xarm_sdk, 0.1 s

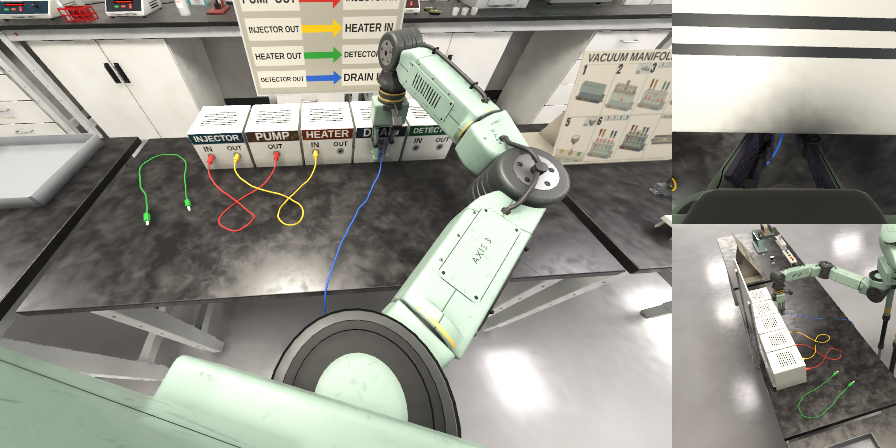R 821 24 855, 1 0 -100, 32 -95 0, 21. Base. Head 14 53. Camera 228 18 1252, 59 14 -79, 24 -97 0
arm.set_servo_cartesian([820.6, 24.4, 854.5, 179.8, -0.8, 18.6])
arm.set_gripper_position(150)
base.move(0.0, 0.0, 0.0)
head.move(13.7, 52.6)

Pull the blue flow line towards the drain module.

arm.set_servo_cartesian([802.8, 21.1, 877.5, 178.5, -4.7, 18.7])
arm.set_gripper_position(200)
head.move(13.7, 52.5)
